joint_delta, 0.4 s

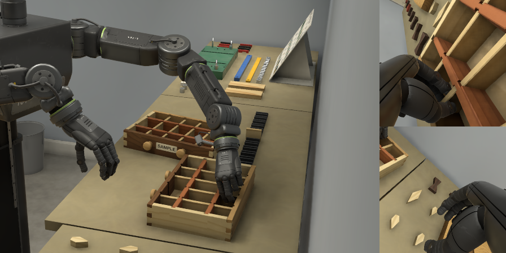R joints 104 68 -94 114 78 -64 34, 523 -255 217, 0 1 -100, 96 27 0, 39, tips 13 14 104, 18 65 106, 3 65 105, -10 65 103, -23 67 91. L joints 89 21 -112 60 117 -31 -52, 675 70 48, 29 9 -95, -30 95 -1, 3, tips 13 -29 105, 21 -44 105, 5 -45 105, -9 -36 47, -18 -35 43. Torso joints 730. Base. Camera 1162 -1037 720, -45 81 -38, 87 50 4

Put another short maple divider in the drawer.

R500499500498500500499499t500500500i500500500m500499500r500500500 L491496504490500502493497t501496499i499503499m500502500r500501501l500500500 B500500500
